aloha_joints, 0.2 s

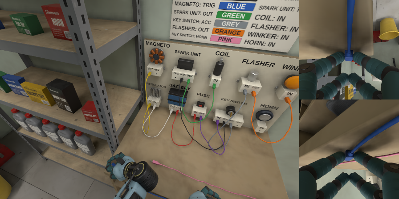R joints -31 3 -34 121 -67 -96 1, 284 -230 848, 34 -71 -62, 90 43 0, 11, tips 18 -13 131, 19 14 131, -19 7 131, -19 -7 131. L joints -4 -4 -38 99 -58 -95 -7, 420 156 848, 47 63 -62, -80 59 0, 10, tips 18 12 131, 19 -14 132, -19 -8 131, -19 6 132. Torso joints 752. Base. Head 0 41. Camera 135 0 1461, 76 0 -66, 0 -100 0
[-0.072, -0.069, -0.656, 1.733, -1.011, -1.662, -0.115, 0.09, 0.018, 0.012, 0.131, 0.019, -0.014, 0.132, -0.019, -0.008, 0.131, -0.019, 0.006, 0.132, -0.539, 0.053, -0.598, 2.116, -1.165, -1.675, 0.012, 0.10, 0.018, -0.013, 0.131, 0.019, 0.014, 0.131, -0.019, 0.007, 0.131, -0.019, -0.007, 0.131, 0.752, 0.000, 0.000, 0.000, 0.001, 0.714]

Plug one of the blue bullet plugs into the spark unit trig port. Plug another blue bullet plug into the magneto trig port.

[-0.071, -0.069, -0.656, 1.736, -1.011, -1.665, -0.119, 0.00, 0.018, -0.012, 0.119, 0.019, 0.019, 0.111, -0.019, 0.021, 0.110, -0.019, -0.023, 0.110, -0.540, 0.056, -0.599, 2.122, -1.165, -1.675, 0.006, 0.00, 0.018, 0.009, 0.119, 0.019, -0.017, 0.112, -0.019, -0.022, 0.111, -0.019, 0.020, 0.111, 0.752, 0.000, 0.000, 0.000, 0.003, 0.713]
